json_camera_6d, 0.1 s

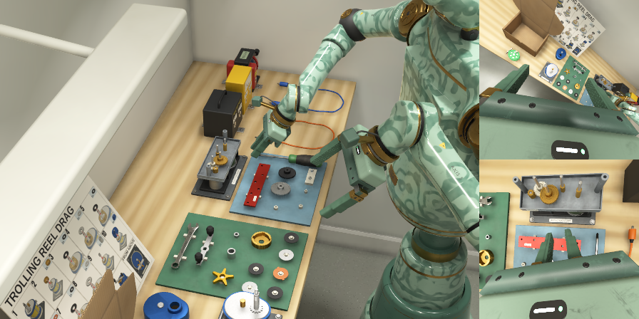R 46 -27 2081, -53 66 53, 0 -63 78, 23. L 153 47 1338, -66 51 55, -8 -78 62, 110. Base. Camera 1396, -1 -78 -63
{"right": {"position": [0.046, -0.027, 2.081], "rotation": [-0.845, -0.417, -0.334, 0.001, -0.627, 0.779], "gripper": 0.023}, "left": {"position": [0.153, 0.047, 1.338], "rotation": [-0.743, -0.369, -0.558, -0.081, -0.778, 0.623], "gripper": 0.110}, "base": [0.000, 0.000, 0.000]}

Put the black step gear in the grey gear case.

{"right": {"position": [0.094, -0.016, 2.094], "rotation": [-0.854, -0.406, -0.324, 0.001, -0.625, 0.780], "gripper": 0.023}, "left": {"position": [0.153, 0.047, 1.338], "rotation": [-0.743, -0.370, -0.558, -0.081, -0.778, 0.623], "gripper": 0.110}, "base": [0.000, 0.000, 0.000]}
